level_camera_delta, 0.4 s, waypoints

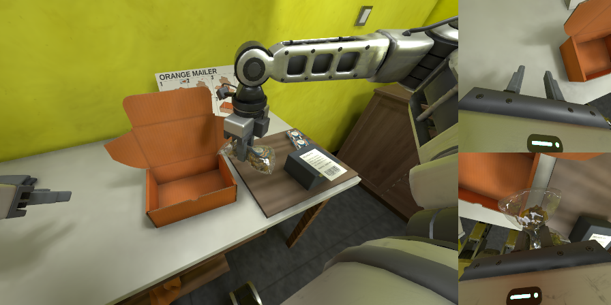R 40 279 306, 0 100 0, 59 0 80, 18. L -364 285 185, 6 81 58, 99 0 -11, 40. Base. Head -26 42. Camera 445, 0 67 74, 100 0 0

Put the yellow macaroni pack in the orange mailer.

R449512492500463500497 L500500500 B500500500
